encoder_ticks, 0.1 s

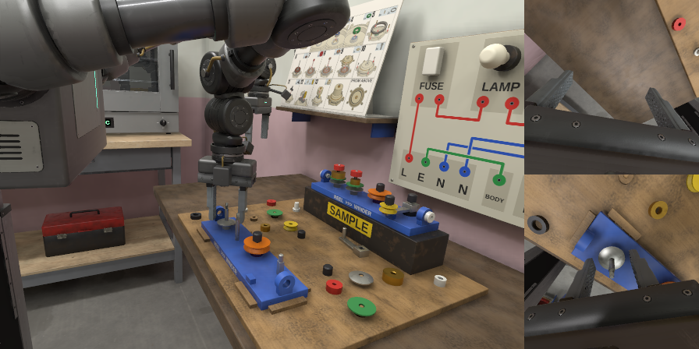R joints 105 8 -110 123 -67 3 -40, 392 -73 57, 0 0 -100, 89 -46 0, 51. L joints 124 28 -127 99 -66 27 117, 546 261 175, 0 0 -100, -64 -77 0, 110. Torso joints 718. Camera 271 -692 316, 29 92 -26, 96 -29 5
3243,2142,798,3452,1282,2080,1597,51,3463,2364,600,3173,1298,2353,3377,110,718

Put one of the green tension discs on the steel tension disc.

3270,2142,818,3429,1274,2124,1581,51,3463,2365,600,3172,1298,2353,3377,110,718
